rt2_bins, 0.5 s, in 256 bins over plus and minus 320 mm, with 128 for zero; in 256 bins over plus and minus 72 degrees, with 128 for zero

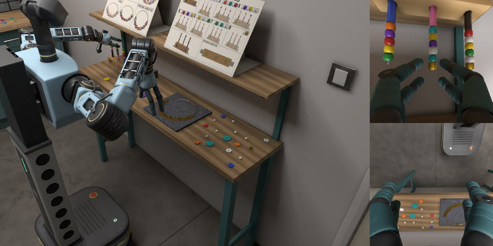R 251 -350 1072, 0 0 -100, 0 100 0, 112, tips 19 -66 131, 19 66 131, -19 66 131, -19 -66 131. L 631 482 970, 86 11 -49, -13 99 0, 25, tips 19 21 131, 19 -21 131, -19 -21 131, -19 21 131. Base. Camera -330 -1190 1706, 55 60 -58, 74 -67 1

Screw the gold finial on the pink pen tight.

0 128 128 128 128 128 128 0 128 128 128 128 128 128 128 128 128 128 128 128 129 129 129 128 128 164 228 128 125 128 128 131 128 128 131 128 128 126 128 128 128 128
